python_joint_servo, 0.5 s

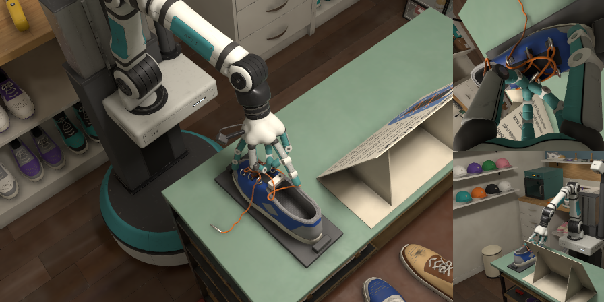R joints -9 1 105 -14 51 -86, 607 35 108, 42 -13 -90, -15 96 -21, 2, tips 0 -12 134, 93 -31 143, 6 4 136, -6 5 136, -96 -32 141. Torso joints 453. Base. Camera 1087 -420 1114, -48 33 -81, 66 75 -8
arm.servo_j([-0.151, 0.022, 1.837, -0.251, 0.886, -1.501])
arm.gripper.move(0.002)
arm.move_thumb(0.000, -0.012, 0.134)
arm.move_index(0.093, -0.031, 0.143)
arm.move_middle(0.006, 0.004, 0.136)
arm.move_ring(-0.006, 0.005, 0.136)
arm.move_little(-0.096, -0.032, 0.141)
torso.move(0.453)
base.move(0.000, 0.000, 0.000)

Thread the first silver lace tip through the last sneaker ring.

arm.servo_j([-0.154, -0.003, 1.810, -0.243, 0.936, -1.513])
arm.gripper.move(0.000)
arm.move_thumb(0.000, -0.008, 0.130)
arm.move_middle(0.000, 0.000, 0.132)
arm.move_ring(-0.001, 0.001, 0.131)
arm.move_little(-0.094, -0.031, 0.142)
